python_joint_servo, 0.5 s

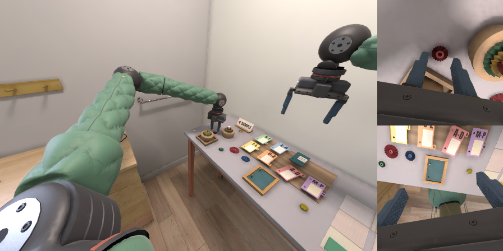R joints 111 35 -90 107 -70 96 -107, 695 -57 313, 0 0 -100, 0 -100 0, 110. L joints 108 47 -120 95 100 -72 43, 834 315 34, 0 0 -100, 0 -100 0, 37. Torso joints 569. Camera 137 53 524, 69 48 -54, 57 -82 0
right.servo_j([1.938, 0.609, -1.571, 1.863, -1.229, 1.681, -1.868])
right.gripper.move(0.110)
left.servo_j([1.883, 0.815, -2.101, 1.659, 1.754, -1.256, 0.756])
left.gripper.move(0.037)
torso.move(0.569)

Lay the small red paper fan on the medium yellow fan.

right.servo_j([1.938, 0.608, -1.571, 1.862, -1.229, 1.681, -1.869])
left.servo_j([1.871, 0.813, -2.105, 1.656, 1.746, -1.242, 0.758])
